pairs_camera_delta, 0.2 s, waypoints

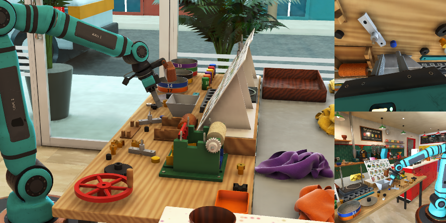R -35 -34 1998, 40 86 31, -12 -28 95, 32. Base. Camera 1414, 1 -96 -30

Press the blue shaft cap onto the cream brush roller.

position x=+18 y=+11 z=+19 rotation rx=+0.4 ry=+0.0 rz=-0.1 | base forward=+0 left=+0 turn_left=+0.0
